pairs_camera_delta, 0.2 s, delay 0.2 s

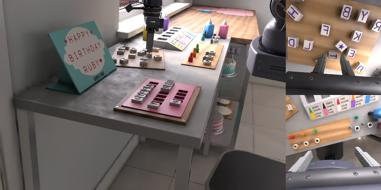R 324 -453 1260, -6 92 39, 48 -31 82, 110. L 25 -181 1150, -6 92 39, -7 -39 92, 35. Camera 322, 6 -92 -39

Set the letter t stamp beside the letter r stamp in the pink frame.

R: position x=+0 y=+0 z=+0 | L: position x=+0 y=+15 z=+6
